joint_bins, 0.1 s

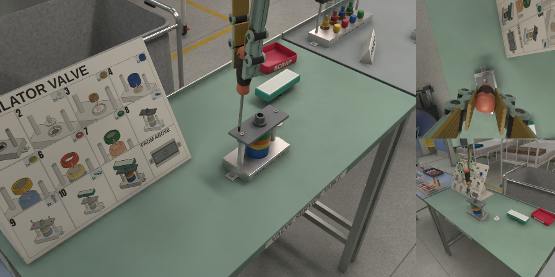R joints -31 45 65 0 70 -38, 842 493 294, 0 0 -100, 93 -36 1, 31. Torso joints 156. Camera 379 1066 736, 53 -54 -66, -71 -70 0

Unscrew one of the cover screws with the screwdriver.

128 128 128 129 128 159 0 128
